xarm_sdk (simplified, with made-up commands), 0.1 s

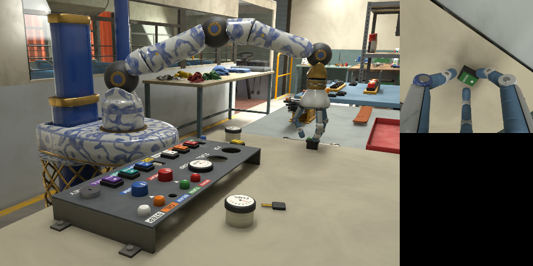R 635 238 46, 0 -1 -100, 100 2 0, 43, tips 0 -29 147, 25 15 147, -25 15 147. Base. Camera 846 -897 322, -47 85 -24, 88 48 1
arm.set_servo_cartesian([635.3, 237.7, 45.5, 179.8, 0.7, 91.0])
arm.set_gripper_position(256)
arm.move_thumb(0.0, -29.5, 146.5)
arm.move_index(25.5, 14.6, 146.6)
arm.move_middle(-25.3, 14.7, 146.8)
base.move(0.0, 0.0, 0.0)

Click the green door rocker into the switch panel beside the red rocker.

arm.set_servo_cartesian([635.5, 237.9, 35.1, 179.7, 0.7, 91.1])
arm.set_gripper_position(197)
arm.move_thumb(0.0, -24.2, 146.5)
arm.move_index(21.4, 12.5, 146.6)
arm.move_middle(-20.4, 11.8, 146.8)
base.move(0.0, -0.2, 0.0)
